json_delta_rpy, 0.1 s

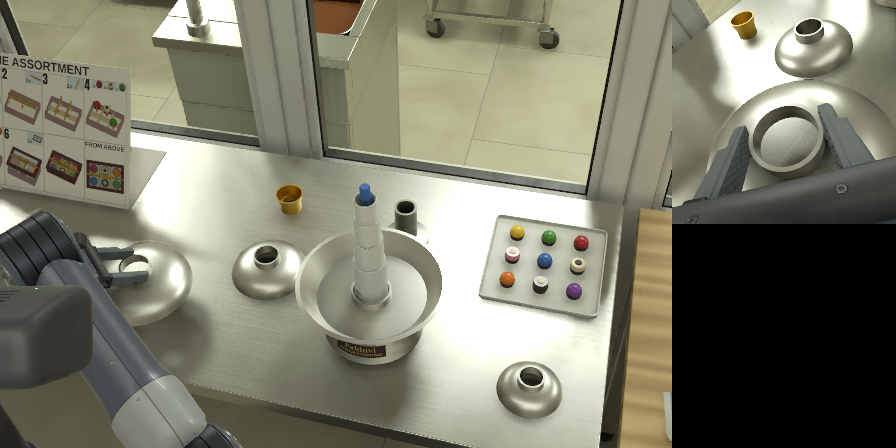R 609 -62 119, 5 -86 -51, -100 -6 0, 59. Base. Camera -531 40 1298, 63 -29 -72, -48 -87 -7

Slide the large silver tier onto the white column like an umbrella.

{"arm": {"position": {"x": -10.5, "y": -13.3, "z": 18.4}, "rotation": {"roll": 0.3, "pitch": -0.1, "yaw": -0.7}, "grip": 0.44}}
